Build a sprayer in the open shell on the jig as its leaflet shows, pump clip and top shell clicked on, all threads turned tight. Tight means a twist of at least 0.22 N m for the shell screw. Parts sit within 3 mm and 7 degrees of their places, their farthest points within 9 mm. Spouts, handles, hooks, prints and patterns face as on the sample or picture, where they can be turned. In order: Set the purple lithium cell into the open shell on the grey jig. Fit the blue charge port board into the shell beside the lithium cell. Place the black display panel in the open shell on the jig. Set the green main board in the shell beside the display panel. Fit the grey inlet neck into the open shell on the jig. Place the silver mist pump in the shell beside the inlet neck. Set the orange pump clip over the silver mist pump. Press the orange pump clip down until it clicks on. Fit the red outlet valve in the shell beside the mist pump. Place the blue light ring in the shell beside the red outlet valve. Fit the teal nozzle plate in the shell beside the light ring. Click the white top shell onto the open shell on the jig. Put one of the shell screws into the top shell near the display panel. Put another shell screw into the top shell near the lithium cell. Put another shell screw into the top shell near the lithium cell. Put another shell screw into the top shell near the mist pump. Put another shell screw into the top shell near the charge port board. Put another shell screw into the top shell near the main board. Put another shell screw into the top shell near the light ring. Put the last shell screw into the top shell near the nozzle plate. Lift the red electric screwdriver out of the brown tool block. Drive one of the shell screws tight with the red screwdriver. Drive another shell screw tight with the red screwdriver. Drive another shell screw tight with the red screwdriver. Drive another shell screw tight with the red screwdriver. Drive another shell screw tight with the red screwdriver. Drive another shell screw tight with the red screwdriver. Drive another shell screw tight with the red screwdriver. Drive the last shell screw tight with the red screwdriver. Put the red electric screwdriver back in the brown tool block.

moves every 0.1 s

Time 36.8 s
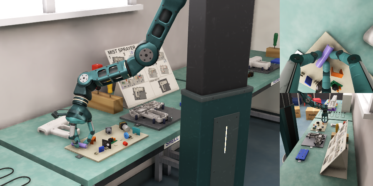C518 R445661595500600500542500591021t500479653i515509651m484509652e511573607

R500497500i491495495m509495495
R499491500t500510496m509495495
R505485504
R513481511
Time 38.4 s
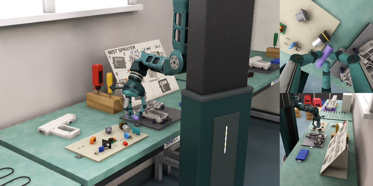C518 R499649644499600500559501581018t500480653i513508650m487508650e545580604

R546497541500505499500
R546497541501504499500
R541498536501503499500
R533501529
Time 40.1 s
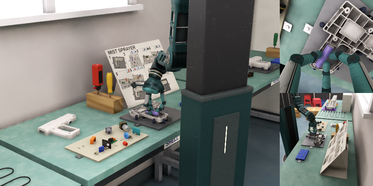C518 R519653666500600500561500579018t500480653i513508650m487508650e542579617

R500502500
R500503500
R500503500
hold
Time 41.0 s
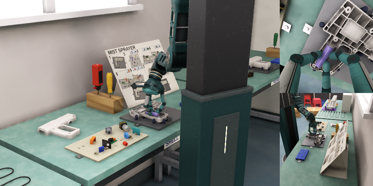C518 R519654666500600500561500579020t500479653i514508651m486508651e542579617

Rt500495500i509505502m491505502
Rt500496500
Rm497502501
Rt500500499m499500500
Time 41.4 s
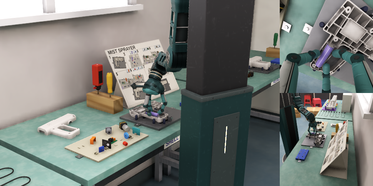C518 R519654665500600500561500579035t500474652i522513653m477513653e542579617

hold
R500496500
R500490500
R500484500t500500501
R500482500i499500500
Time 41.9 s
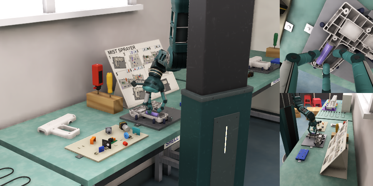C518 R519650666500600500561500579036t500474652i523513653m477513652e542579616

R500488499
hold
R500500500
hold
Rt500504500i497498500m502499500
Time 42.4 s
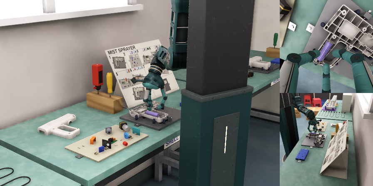C518 R519647665500600500561500579035t500474653i522513653m477513652e542579616

Rt500506500i495497500m504498500
Rt500506500i495497500
Rt500506500i495497500m504498500
Rt500506500i495497500m504498500
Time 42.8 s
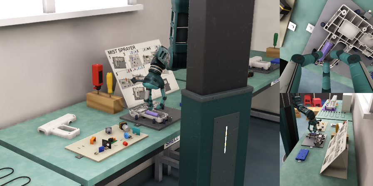C518 R519647665500600500561500579022t500482653i516509653m482511652e542579616

Rt500506500i495497500m504498500
Rt500506500i495497500m504498500
Rt500505500i495497500m504498500
Rm504497500
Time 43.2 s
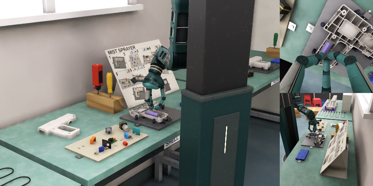C518 R519647666500600500561500579009t500489653i510506653m486508653e542579616

Rm504497500
Rm505497500
Rm503498500
hold
hold
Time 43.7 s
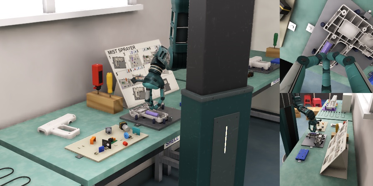C518 R519647666500600500561500579004t500490653i509505653m491505653e542579616

hold
R499502499
R498503497
R498504496
R498504496
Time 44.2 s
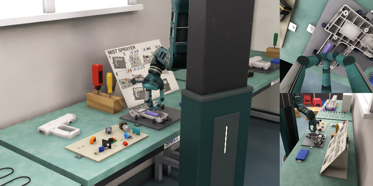C518 R518648665500600500561500579004t500490653i509505653m491505653e542579615

R498504497
R497504497
R498505498
R499505499
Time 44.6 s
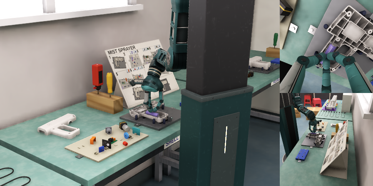C518 R517650663500600500561500579004t500490653i509505653m491505653e542579614

R500504500
R500504500
R500504500
R500505500500501500500
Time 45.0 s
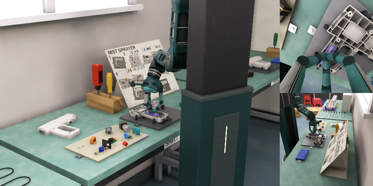C518 R517651663500600500561500579003t500490653i508505653m492505652e542579615

R501505500i500500499
R501505500
Ri501500500
hold
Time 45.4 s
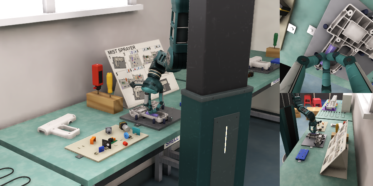C518 R517652663500600500562500579002t500490653i508505651m492504652e542579615

R500503500
Ri501500502
R500502500t500497500i503502502m495503502
R500497500t500493500i508505502m491505502
R500492499i510506502m490506502
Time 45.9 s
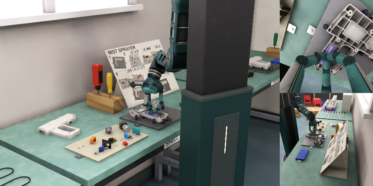C518 R517652663500600500562500579008t500487653i510506653m489506653e542579615

R500488500i507504500m494504500
R500488500i501501499m499500499
R500492500
Ri498499500m502499500
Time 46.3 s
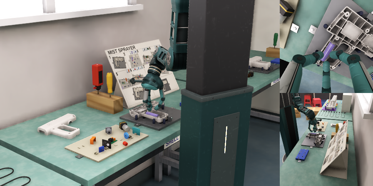C518 R517647663500600500562500579019t500483653i516509652m484509653e542579614

hold
hold
R499500497507486502500
R498500494513471504500
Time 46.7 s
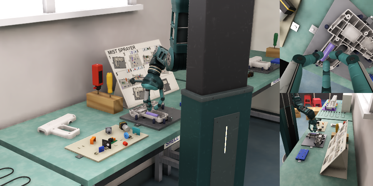C518 R517647663498600506551496586017t500483653i514508653m485508653e543579613

R497501491517460503500
R496501491518456501500
R495502490515452497500
R494502491512450493500
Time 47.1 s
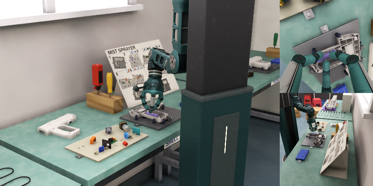C518 R515648660488596523491476597017t500483653i514508653m486508653e545580603

R493500491510449491500
R493499490508448489500
R493499490505448488500
R493500489503447486500
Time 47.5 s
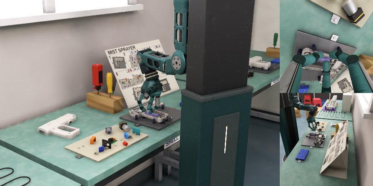C518 R513648656485596523426474562017t500483653i514508653m486508653e547580601

R492500489502448486500
R492501489501448487500
R492501488501448488500
R491500487501447489500
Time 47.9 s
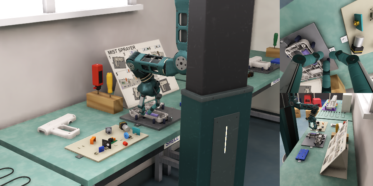C518 R509648651488598515401489493017t500483653i514508653m486508653e550580601

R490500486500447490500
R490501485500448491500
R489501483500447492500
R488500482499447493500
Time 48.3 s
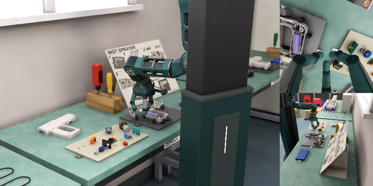C518 R505648644492599508432501427017t500483653i514508653m486508653e556579599

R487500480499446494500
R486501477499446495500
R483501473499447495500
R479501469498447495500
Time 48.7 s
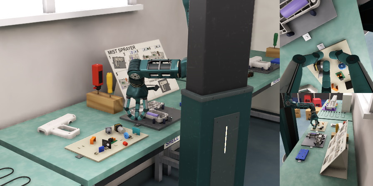C518 R499648634497600503501503400017t500483653i514508653m486508653e563578600

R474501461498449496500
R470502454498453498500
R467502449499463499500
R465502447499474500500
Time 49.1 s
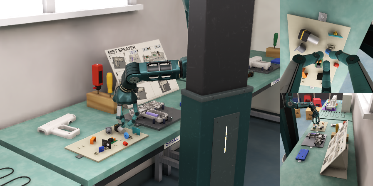C518 R487649615500600501559501419017t500483653i514508653m486508653e563578606

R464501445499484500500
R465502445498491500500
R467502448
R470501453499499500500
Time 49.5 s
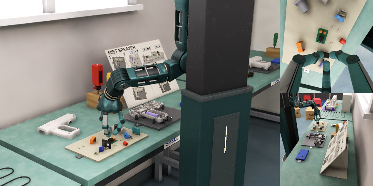C518 R474650593500600501568500427017t500483653i514508653m486508653e548580606

R476500463
R483500474
R492500487
R497500495
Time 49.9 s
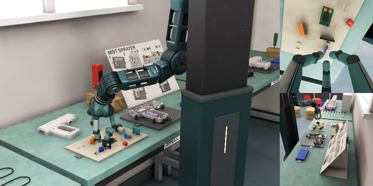C518 R468650583500600501568500427017t500483653i514508653m486508653e537579601

hold
hold
R500508501
R500516500500499500500
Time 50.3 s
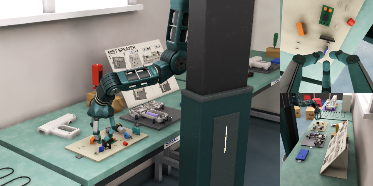C518 R468652583500600500568500427017t500483653i514508653m486508653e537579601

R500519500
R500517500
R500514500
R500510500
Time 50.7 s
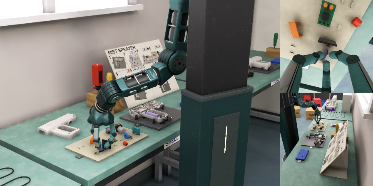C518 R468658583500600500569500427017t500483653i514508653m486508653e535579600

R500505500
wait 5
R501500500
hold
hold
hold
Rt500506500i495497500m505497500
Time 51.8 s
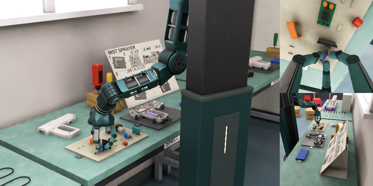C518 R468659583500600500569500427017t500483653i514508653m486508653e535579600

hold
Ri495497500m505497500
Rt500504498i495497497m505497497
Rt500507496i492495495m508495495
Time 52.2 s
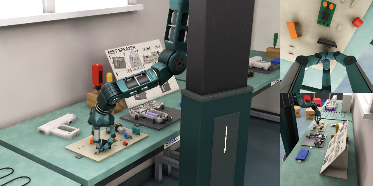C518 R468659583500600500569500427007t500488653i510506653m490506653e535579600

Ri492495495m508495495
R500497500t500508495m508495495
R500491500t500509495i493495495m508495495
R502482502
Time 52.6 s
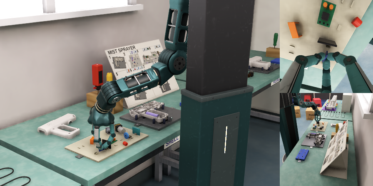C518 R468658583500600500569500427004t500489652i508505651m492505651e536579600

R504471505
R513469515m507495495
R526473530i494495496m507495495
R537483542500502500500
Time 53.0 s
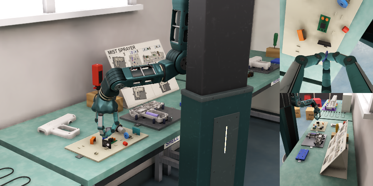C518 R473646589500600500569500427004t500489652i508505651m492505651e545580605

R541490548500505500500i494495497m507495496
R542496549500510500500i494495497m507494496
R542499548500516500500i494495496m506494496
R541500547501525501500i494495496m506494496
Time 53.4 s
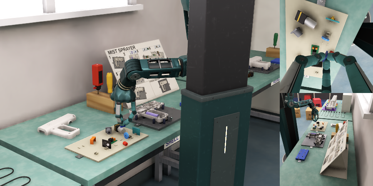C518 R490644609499600499558500419004t500489652i508505651m492505651e564577609

R540500546502536503500i494495496m506494496
R538500543502545505500i495495496m506494496
R533501537502551505500i495495496m506494496
R527501531502553505500i495494497m506494496
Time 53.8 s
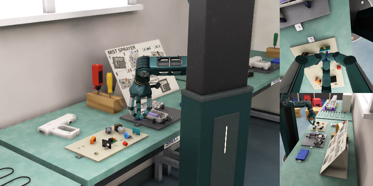C518 R505644627494600502504502400004t500489652i508505651m492505651e573575602

R521500526502554505500i495494497m506493496
R518500523501554505500i495494497m506493496
R516501520501554506500i495494496m506493496
R515501518501553507500i495494496m506493496
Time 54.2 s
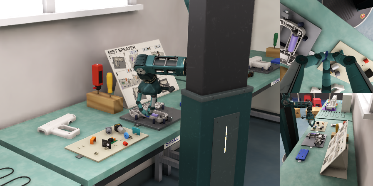C518 R512644637489599509434500425004t500489652i508505651m492505651e568576596

R514500516500552507500i495494496m506493496
R513500515499552508500i495494497m505493496
R512500513500552509500i495494497m505493496
R511500512500552511500i495494497m505493496
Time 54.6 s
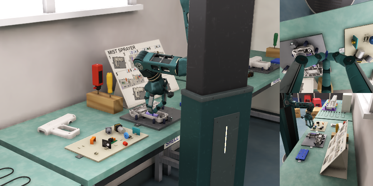C518 R518644643487598517401489490004t500489652i508505651m492505651e561577593

R510500512500551512500i495494496m505493496
R510500512499551512500i496494496m505493496
R510500511499551513500i496494496m505493496
R510500510498551514500i496494497m505493496
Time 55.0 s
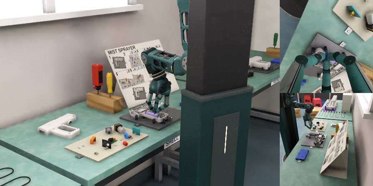C518 R522644648486596526423473558004t500489652i508505651m492505651e555578590

R509500510497551514500i496494497m505493496
R508500510495552513500t500510495i496494497m505493496
R508500510493551513500i496494497m505493496
R507500510492551513500i496493497m505493496
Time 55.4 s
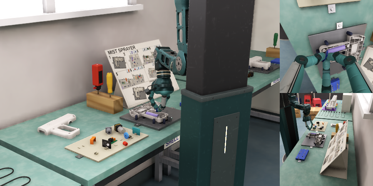C518 R525644652488595529487470594004t500489652i508505651m492505651e549578590

R507500509491551511500i496493497m504493496
R507500508490551510500i496493497m504493496
R507501508490551509500i496493497m504493496
R506502508490551509500i497493497m504492496
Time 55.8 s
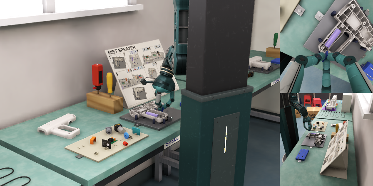C518 R528644656493597522557486581004t500489652i508505651m492505651e545579592

R506502508491551508500i497493497m504492497
R506502507491551506500i497493497m504492497
R506503506492551505500i497493497m504492497
R505504505493552505500i497493497m504492496
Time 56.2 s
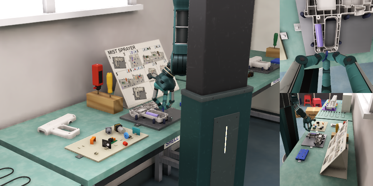C518 R531645659497599513597500523004t500489652i508505651m492505651e543579591

R504505505494553504500i497493497m504492496
R503506503494551503500i497493497m504492496
R501507502493548501500i497493497m504492497
R500507501494536500500i497493497m504492497
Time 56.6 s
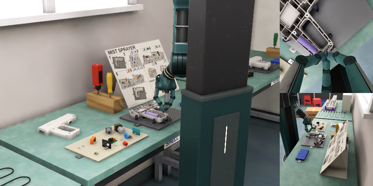C518 R532648660499600504588502453004t500489652i508505651m492505651e543578585

R500508501496519500500i497493497m504492496
R500507500498506500500i497493497m504492496
Ri497493497m504492496
Ri497493498m504492497
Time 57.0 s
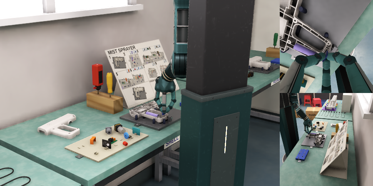C518 R532650660500600500579500438004t500489652i508505651m492505651e544578585

Ri497493498m504492497
R500500500i497493497m504492497
R500501501500500499500i497493497m504492496
R500502501i497493497m504492496
